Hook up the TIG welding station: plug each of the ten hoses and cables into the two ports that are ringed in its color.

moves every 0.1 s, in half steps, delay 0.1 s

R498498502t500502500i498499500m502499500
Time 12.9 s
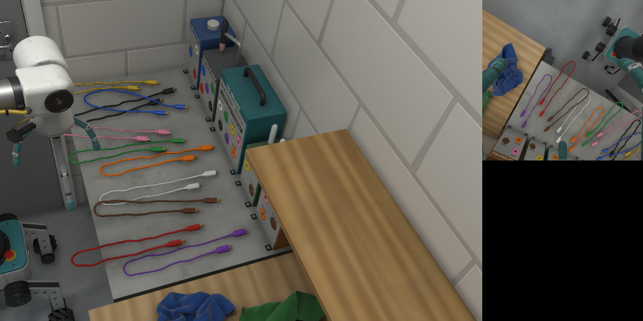C549 R433728427500600500461500592175t500404700i583548700m417548700e361648375

Rt500509500i492495501m508495501
Rt500527505i476486506m524486506
Rt500533506i470483506m530483506
Rt500531503i470483504m530483504
Rt500521500i470483501m530483501
Rt500515497i471483498m529483498
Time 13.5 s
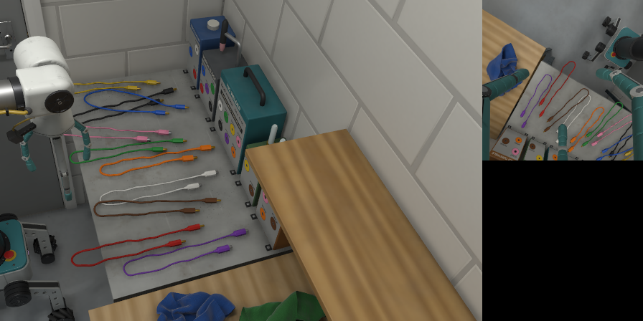C549 R433728426500600500461500592106t500440705i551530706m449530706e361648375

Rt500513497i471483496m529483496
Rt500512496i475486494m525486494
Rt500509497
hold
hold
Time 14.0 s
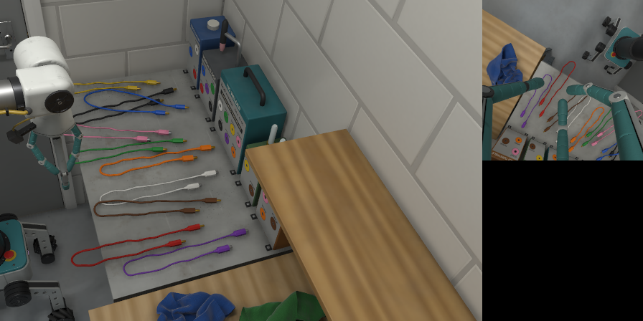C549 R433728426500600500461500592027t500463700i510506700m490506700e361648375

hold
hold
R495496503
R495494505
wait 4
B501500503
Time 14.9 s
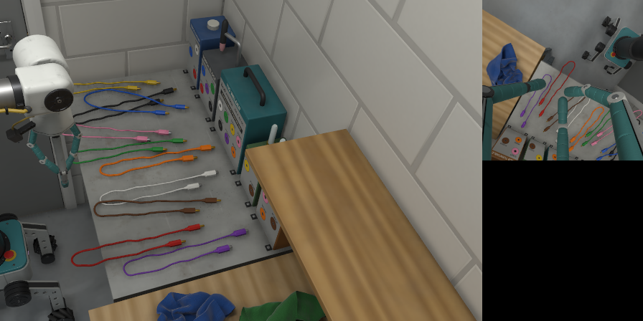C549 R433728427500600500461500592023t500464699i508505700m492505700e361648375

B502500513
B504500527
R499498504 B506500540
B509499552
B510499561
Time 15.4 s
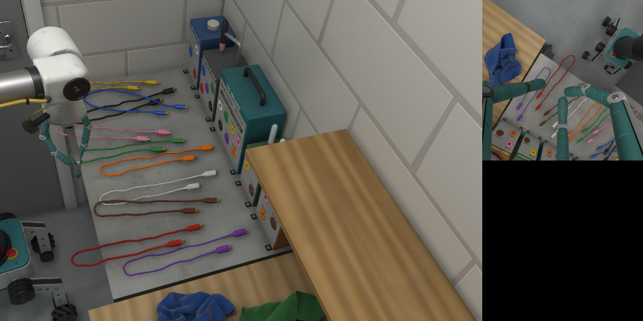C549 R439728436500600500454500589023t500464699i508505700m492505700e371648380

B511500568
B512500572
B512500573
B511500571
B511500566
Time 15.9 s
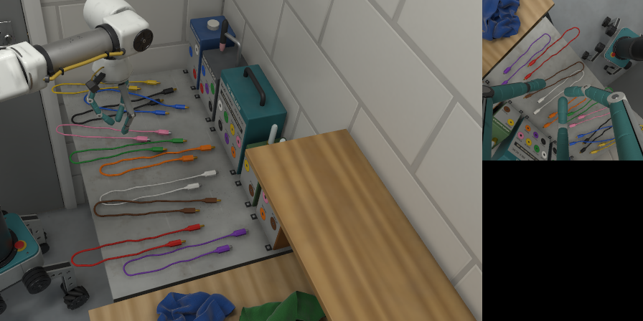C549 R457728472500600500433500574023t500464699i508505700m492505700e405648400

B510499559
B508499549
B506500537
B504500523
B501500509
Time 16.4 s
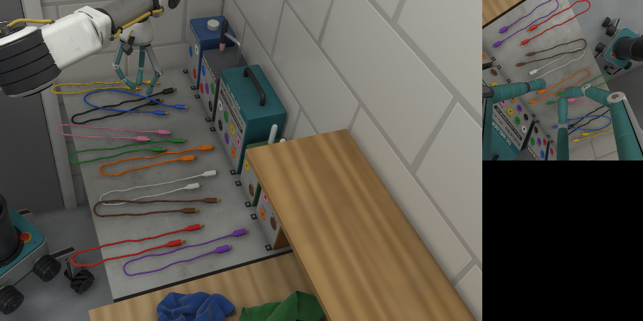C549 R463728503500600499419500559023t500464699i508505700m492505700e427648421

hold
hold
hold
hold
hold
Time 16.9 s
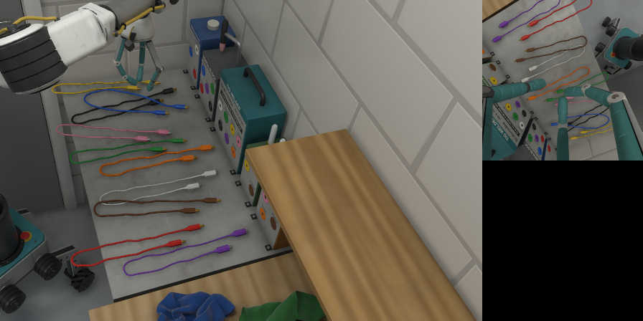C549 R463728505500600500418500558023t500464699i508505700m492505700e429648423

hold
E498500
E481500
E453499
E424499
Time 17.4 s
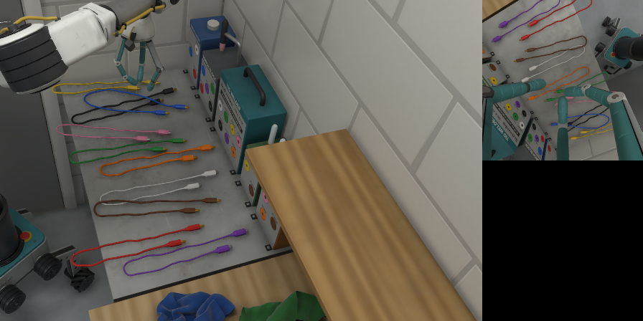C549 R463728505500600500418500558023t500464699i508505700m492505700e429648423

E409499
E414499
E440499
hold
hold
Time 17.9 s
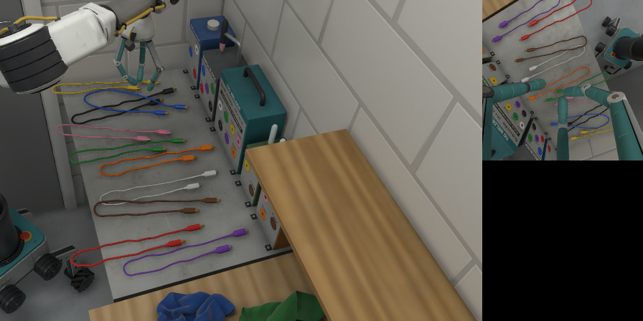C549 R463728505500600500418500558023t500464699i508505700m492505700e429648423

hold
hold
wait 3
R495500503502498501500
R493510515505496504500
R490524534512490508500e521524500
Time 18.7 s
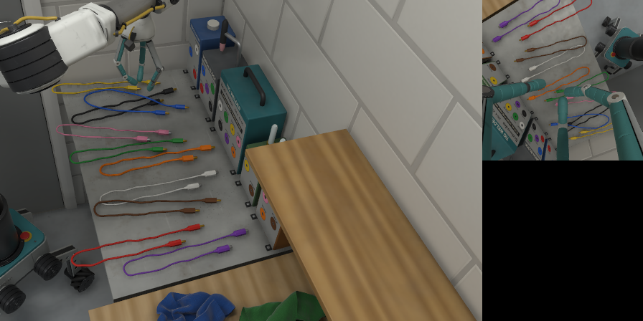C549 R463728505500600500418500557023t500464699i508505700m492505700e429648423

R482542559521484513500e531534501
R475558584533480516500e543548504
R463570608542476521500e555566504
R453578628553474524500e561582504
R444580644561476525500e567598508
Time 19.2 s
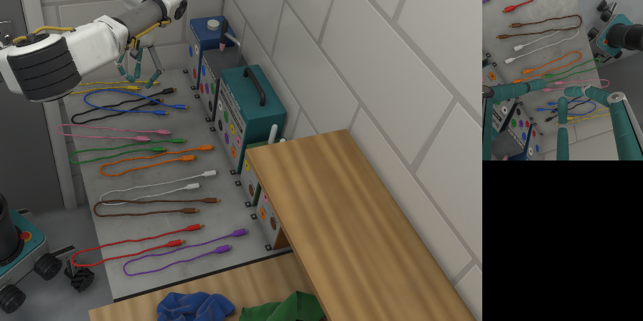C549 R460736518490598515413484547023t500464699i508505700m492505700e435654424

R440576657569480527500e567614508
R436572665574486526500e566628509
R438566665578496526500e561642514
R445560661576506525500e553654510
R454558651573518522500e542658513
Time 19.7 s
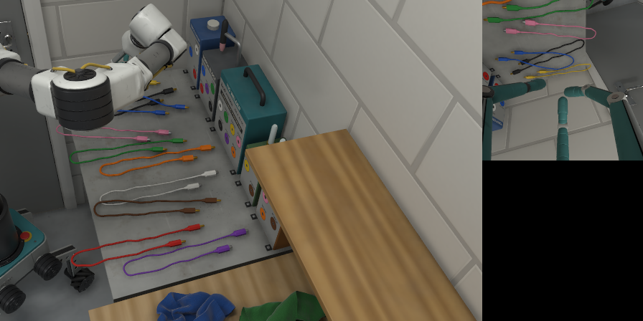C549 R446752554468576557415450518023t500464699i508505700m492505700e451682428

R467560636565528520500e531660514
R481568620556538517500
R491578600543544515500
R495592580530548511500
R497602560518548510500
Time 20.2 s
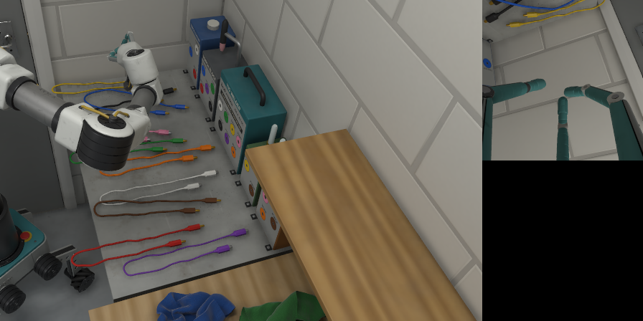C549 R442761578473545585425435510023t500464699i508505700m492505700e455707430

R494608542508546509500e475638513
R490610526500542508500e470624510
R484606512491538508500e467608507
R480596502488532507500e465592504
R478582496486524504500e468572503
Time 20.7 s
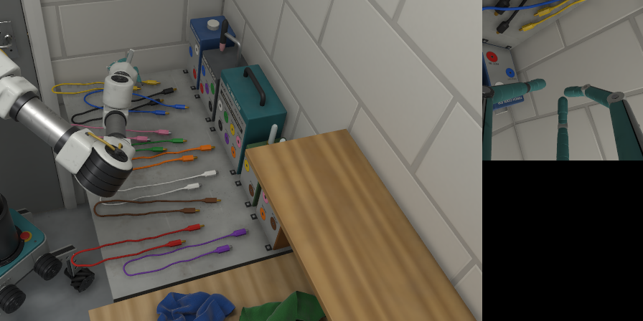C549 R443782587496538592435429527023t500464699i508505700m492505700e452733434

R481562494489518503500
R485540495
R490520497496506501500
hold
hold
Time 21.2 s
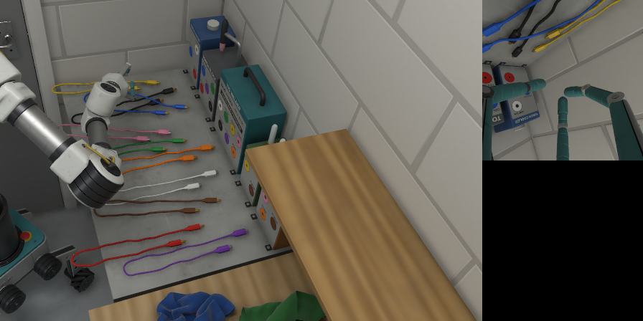C549 R440795586506544590440430539023t500464699i508505700m492505700e447744435

hold
hold
R499496502
R510496507501504496500
R529492515501510490500e492520506
R555488527501518482500e487538515
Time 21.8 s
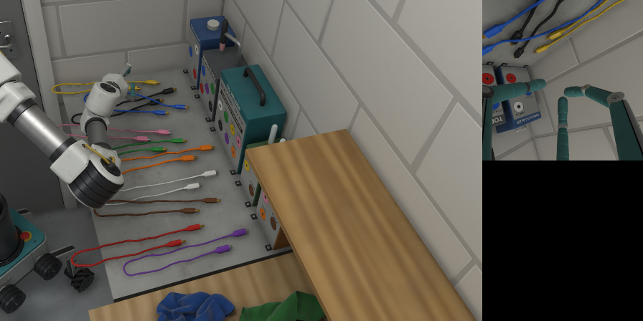C549 R441795587508544589440430540023t500464699i508505700m492505700e447744435

R581484535499526475500e482554526
R603484539497534470500e477570541
R619484536491542468500e471582554
R629486530485546468500e465592569
R626492519476550470500e458598583
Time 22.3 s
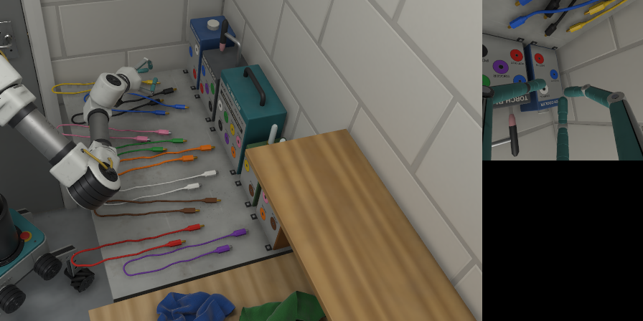C549 R462792593533543584438442553023t500464699i508505700m492505700e444755441

R617502508468550476500e452598598
R597514498459548483500e448594612
R570524490452542494500e444586623
R539532487445536502500e442576629
R511538484444526512500e442564629
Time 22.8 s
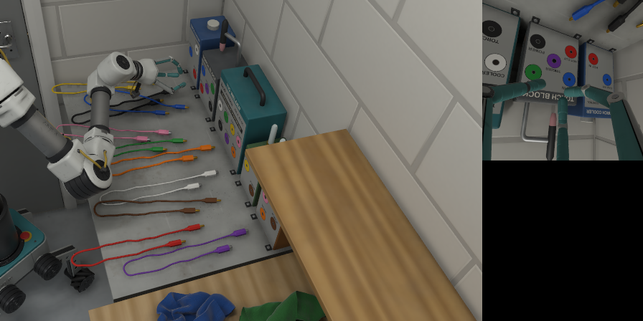C549 R485795592562554558453467582023t500464699i508505700m492505700e435773460

R486538485444518519500e444552625
R466536488449510522500e446540615
R455530491455504524500e452528603
R454522494462500522500e462518585
R459516496471498519500e472510565
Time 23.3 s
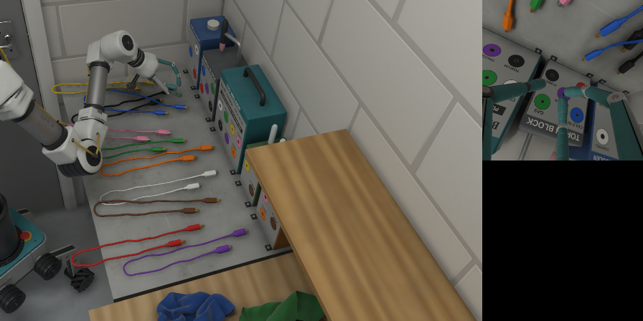C549 R482804588558576529464492593023t500464699i508505700m492505700e424784484

R470508497480498511500e481506542
R482502499489498507500
hold
hold
hold
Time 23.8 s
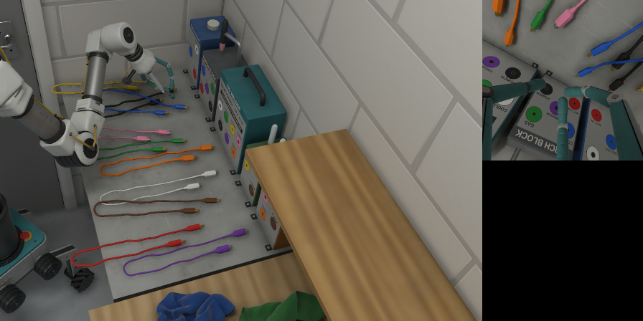C549 R477806587552583521463500593023t500464699i508505700m492505700e420786493

hold
R488506517502502501500
R480516538501504502500
R470528564504508507500
R459536586505510510500
R455542601507512511500
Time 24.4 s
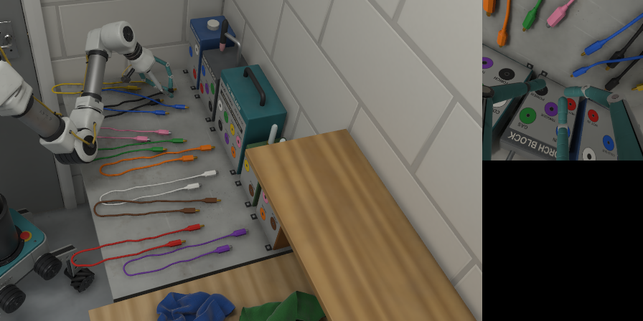C549 R475809592550584521464499593023t500464699i508505700m492505700e418786497

R451546608507512512500
R448548612507514512500
R447548614507514512500
R447550614507514512500
R448548612507512512500
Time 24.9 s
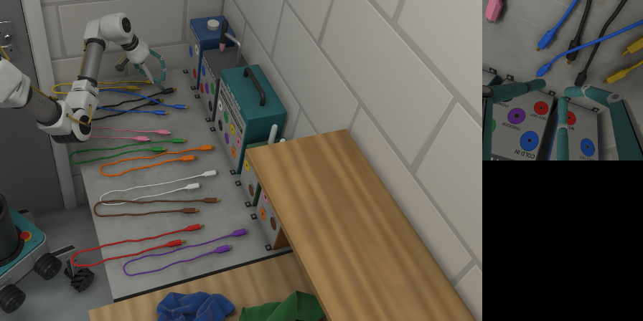C549 R466819613545587520473492596023t500464699i508505700m492505700e411784515

R451546608507512512500
R453544601507512511500
R460536584508510509500
R468526564507506506500
R480514538505504506500
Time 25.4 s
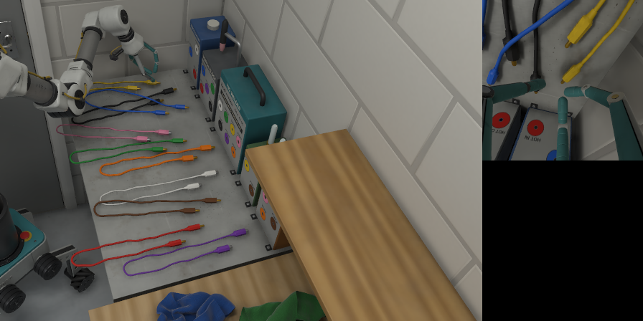C549 R456829634540590519483487598023t500464699i508505700m492505700e403777533

hold
R494500507
R498498501500500500500
hold
hold
R498512499
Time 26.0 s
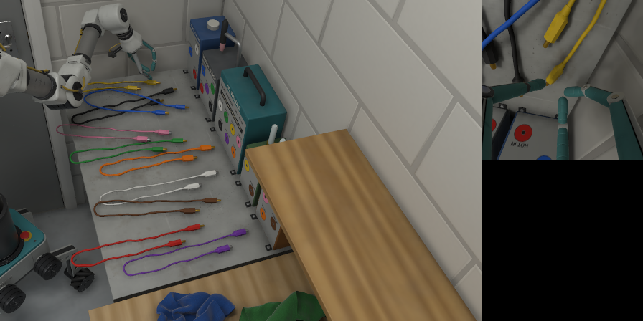C549 R454831639538590520485485598023t500464699i508505700m492505700e402774537

R498528501
R496540501
R496542501
R496540499
R498534499
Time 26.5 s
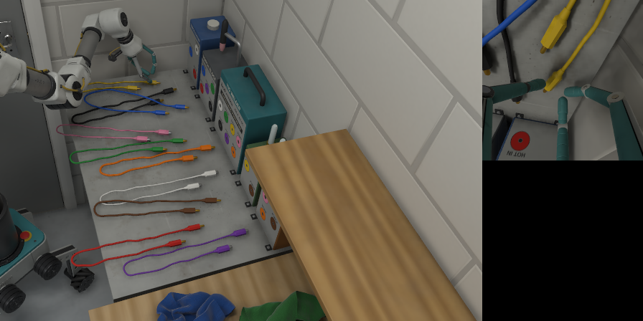C549 R454836639538590520485485598023t500464699i508505700m492505700e401775537

R498522499
hold
hold
hold
hold
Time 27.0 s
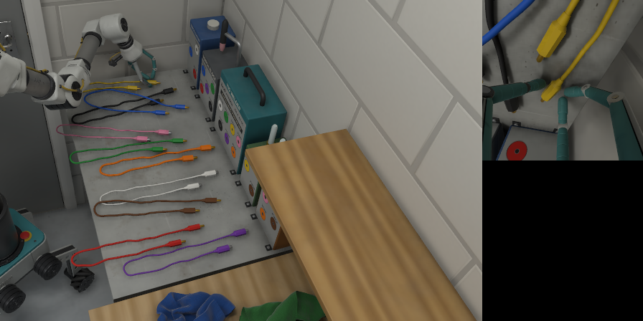C549 R454841639538590520485485598023t500465699i508505700m492505700e401775537

Rt500499501
R497500497t500505500i496497500m504497500
R497500495502500501500
R498502491t500506500i496497500m504497500
R498502491t500505500i496498500m504498500
R498502491t500505500
Rt500505500m503499499
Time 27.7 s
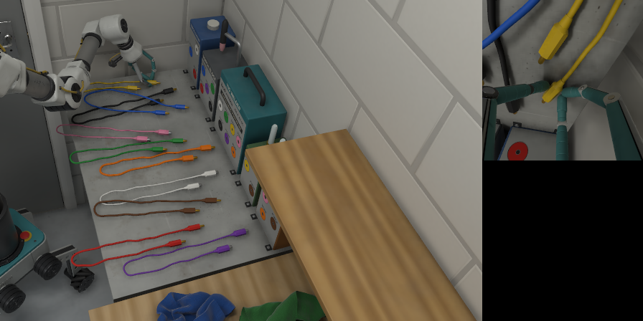C549 R454841638538590520485484598014t500471699i505502700m495502700e401776536

Rt500505500
Rt500505499i490495496m510495496
Rt500517495i475486487m525487487
Rt500528489i462479476m538479476
Rt500531488i458477473m542477473
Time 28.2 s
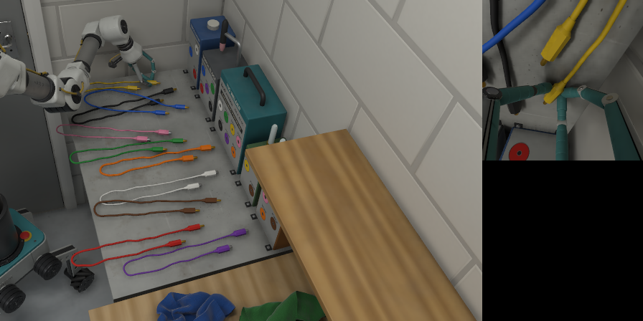C549 R454841637538590520485484598008t500476699i504501700m496501700e401776535

R498486499t500527490i462479476m538479476
R499464498501502496500t500520494i469483483m531483483
R499434498501502490500
R497406495502500486500
R495382496501498482500
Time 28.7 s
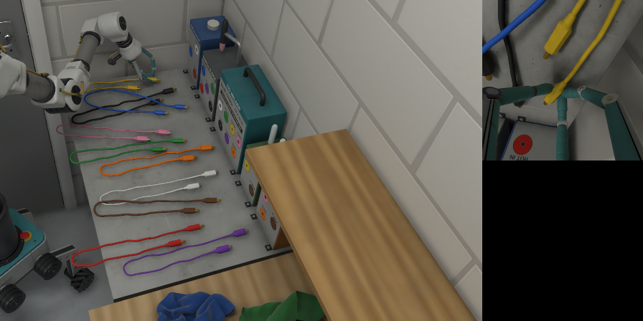C549 R454836637540589521485484598007t500478698i503502700m496501700e401777535

R495366494503498478500
R493356494501498475500
R495352494501500475500
R495350494502500473500
R496352493502500473500t500523492i465481479m535481480
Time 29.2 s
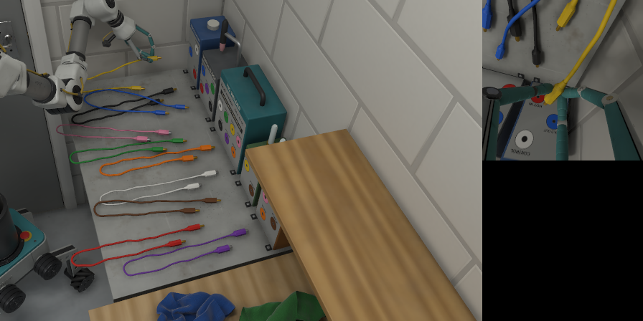C549 R455809636553582523481485597007t500478698i503502700m496501700e402776534

R497354489502498473500t500526491i462478476m538479477
R501354482502498473500t500529489i459477473m541477473
R507358469502498471500e534480504
R516364455503498470500e542486492
R525374437502498471500e551492478
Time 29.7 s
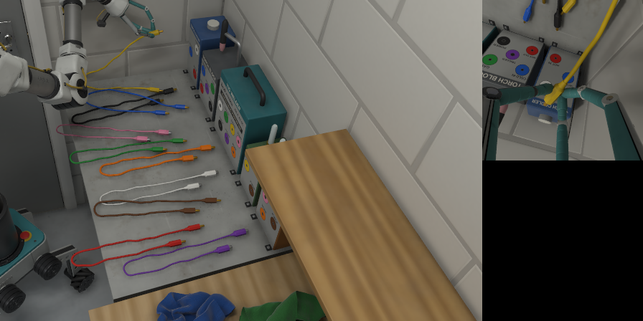C549 R456780633567570525477487597006t500478698i503501700m497501700e405773537

R534386421501496477500
R546404403498494485500
R554424389497492491500
R560444378495492494500
R563460373495492496500
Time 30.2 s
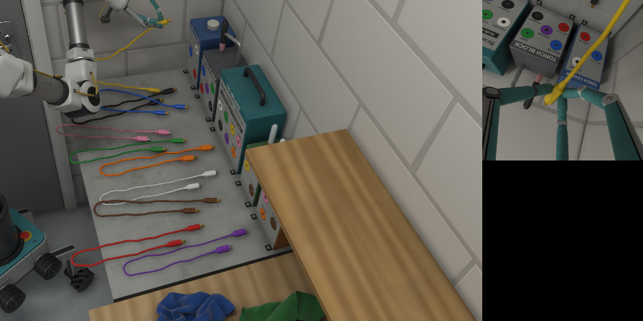C549 R465760616574562528472490595006t500478698i503502700m497501700e416773529

R564476369494492498500
R564486369494492498500t500526491i462479476m538479477
R565492367494492498500t500519494i469483483m531483483
R565494367494494498500
R565496367496494499500
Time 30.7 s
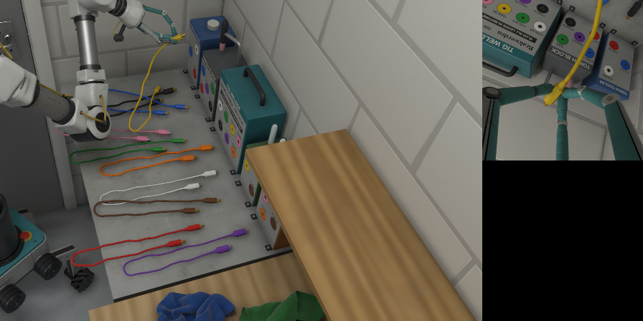C549 R479756591572562530466494594007t500478698i503502700m497501700e426777510

R564498369496494499500
R564502369494492498500
R566508370494492498500
R566518372494492498500
R565530373494492498500
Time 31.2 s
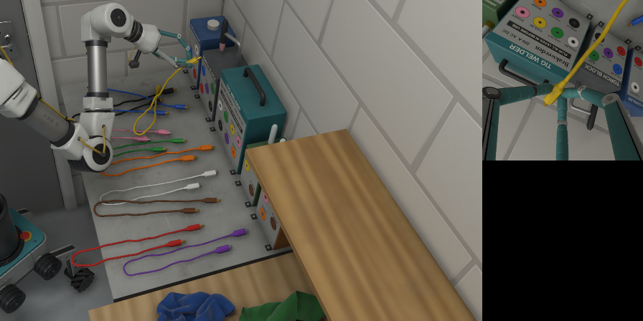C549 R493758565571562532461496592007t500478698i503502700m496501700e431779484

R565542380494494500500
R566554386491496508500
R565568394489498516500
R563580402489498522500
R560592412488500526500e481494444
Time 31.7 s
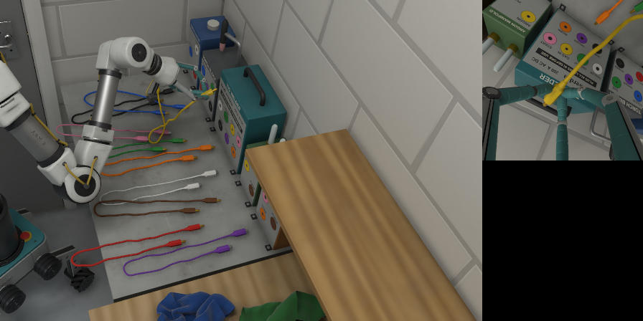C549 R506769542566568532458499591007t500478698i503502700m496501700e428778459

R557600421488500526500e485496458
R555608429486500525500e491496468
R551616434486500525500
R550618438488500526500
R548620439488502526500
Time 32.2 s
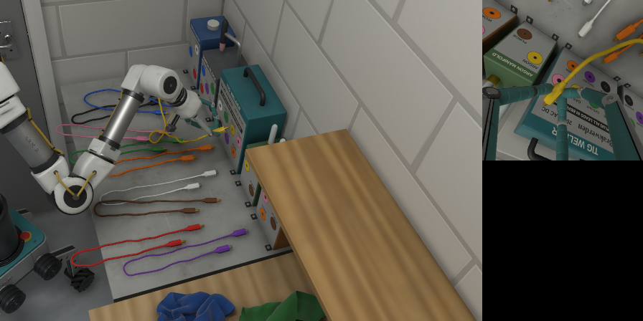C549 R517791527553581526457499590007t500478698i503502700m496501700e425777450

R550616444488500526500t500523493i466480480m535481480
R551610449489500524500t500522493i467482481m533482481
R553590464489500522500e535480517
R553564483490500518500t500525492i464479478m536480478e543478532
R545534497t500528490i461477475m540478475
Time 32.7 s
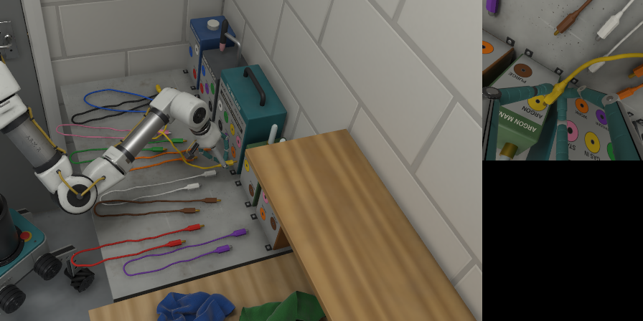C549 R528815516537591519458499591007t500478698i503502700m496501700e430774450

R529514502496500505500t500529489i459476473m542477473
Rt500522493i467481480m534481481
Rt500519494i469483483m531483483
R496496499
Rt500520494
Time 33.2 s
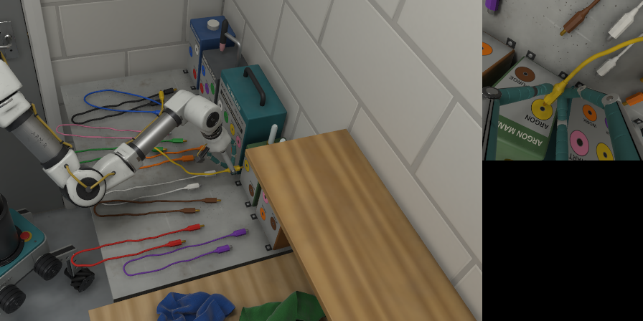C549 R532817516535592517458499591007t500478698i503502700m496501700e433772452

hold
hold
R507494504498494508500
R517492507494488513500
R522490509494488513500
R519492508
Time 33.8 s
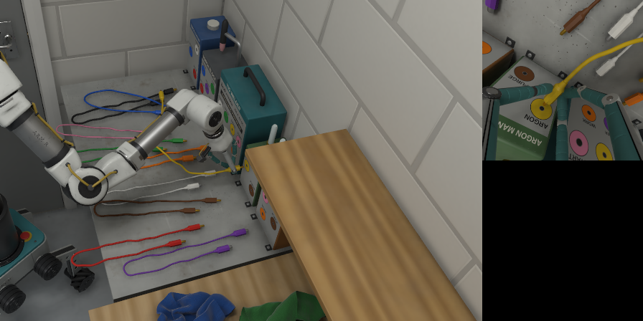C549 R533817517532593517455499589007t500478698i503502700m496501700e435771454

R513494506
R510492503
R506494502
hold
R501496502t500523493i465480480m534481480
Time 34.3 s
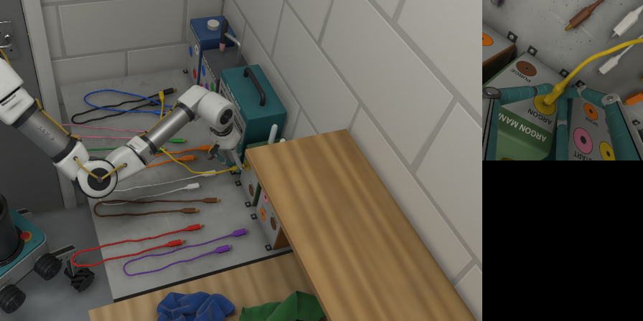C549 R536817518528595516453499588007t500478698i503502700m497501700e440767456

Rt500526491i462478476m538479477
Rt500529489i458476472m541477473
hold
R499496502503500497500t500535486i453473466m547474467
R503498503507500490500t500542481i445469456m554469457
R506498502510500480500t500543481i444468455m555469456
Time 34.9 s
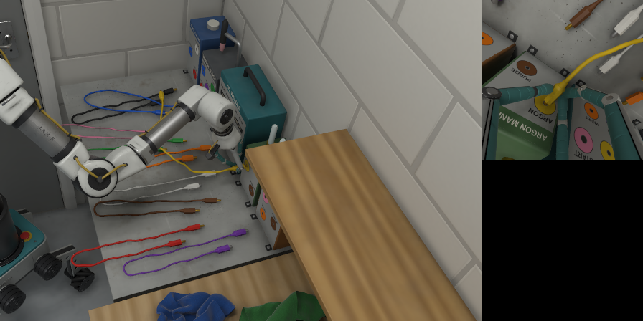C549 R536817518529594517453498588006t500479697i503502700m497501699e439768456

R510498503514500473500m555468455
R511498503515500471500t500542481i444467454
R513496504513500477500m555468455
R517492505
R519490508
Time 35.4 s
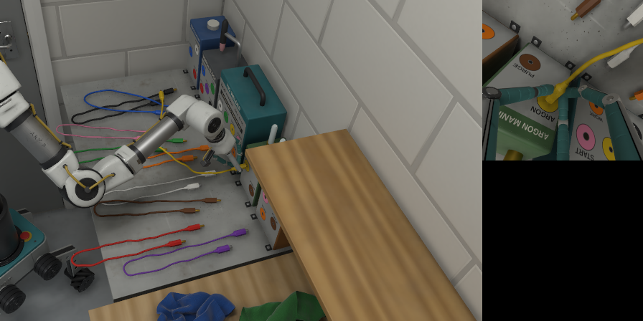C549 R537817518541588524453498588006t500480696i504502700m498502699e433772452

R516490509502498494500
R514492508m552467457
hold
hold
hold
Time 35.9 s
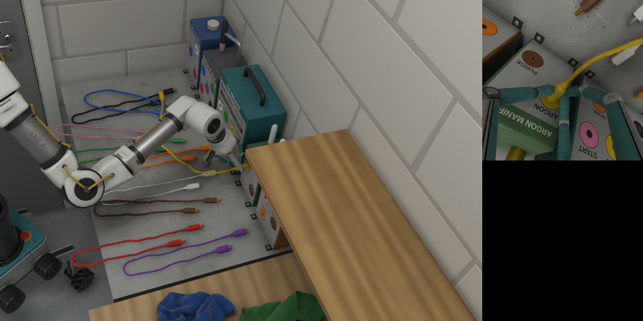C549 R539816518543587524453498588006t500481696i506502701m501503699e433772452

R501496502
R496496501
R492496500
R490496499
hold
hold
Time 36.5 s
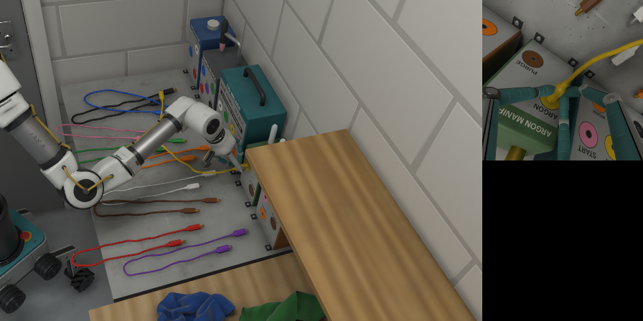C549 R539817518544587525453499588006t500481696i506502701m500502699e432773451

R492496500
hold
hold
Rt500485501i498500498m496500500
Rt500481500i502502499m493502501
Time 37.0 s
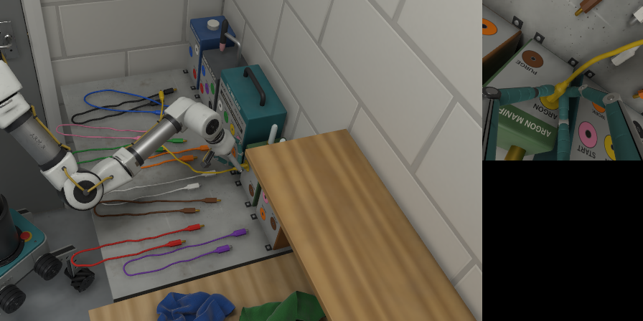C549 R539816518544586525452499588006t500480696i506502701m500502699e431773450

Rt500481500
Rt500489501
Rt500502502
Rt500507502
Rt500508501
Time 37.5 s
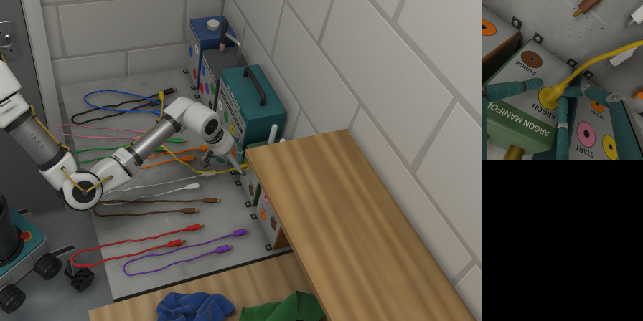C549 R538816518544586525452499588023t500463698i508505700m493504700e431773450

hold
hold
hold
R491478503i500499499
R479460513500496500500i500498499
R459458540500486500500
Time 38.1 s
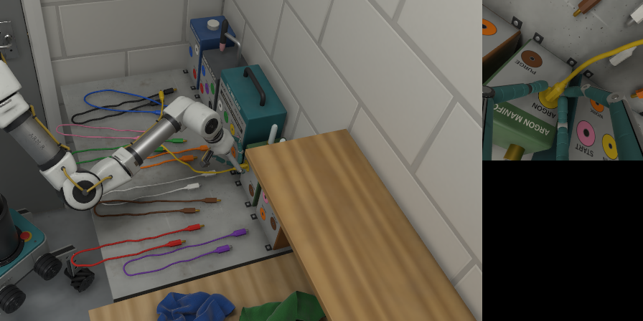C549 R537815519544586525452499588019t500469698i508504699m493504700e431773450

R437472569502474499500t500498500i500501500e496504505
R421488595502464499500t500497501e493510510
R413498610502458499500t500497501e493512515
R409502615502456499500t500498501e497510518
R407502616502456499500e499510523
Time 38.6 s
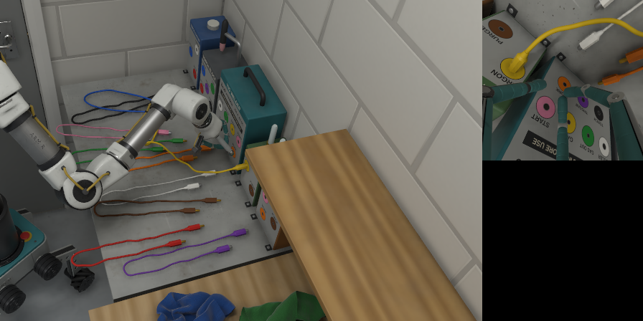C549 R525812535538586534436498577021t500466699i507504699m493504700e431774451

R406504618502456499500e503508526
R406504618502454499500e505506531
R408504619502454499500e508506536
R408504619502454499500e509506540
R408502619502456499500e511504547
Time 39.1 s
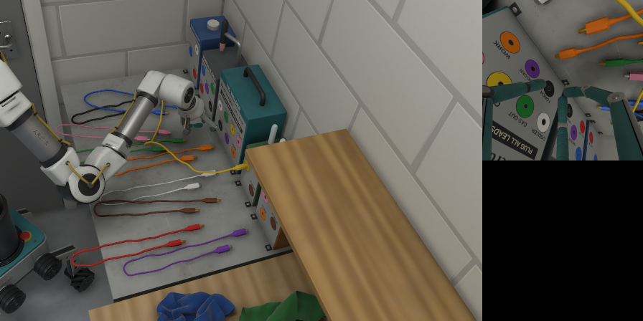C549 R506813559527585545416498554022t500465699i507505699m493504700e431776457

R408502619504456499500e511504553
R408504619504456499500e510502557
R408504619502454499500e510502564
R408504619502454499500e510502570
R410504619502454499500e510500576
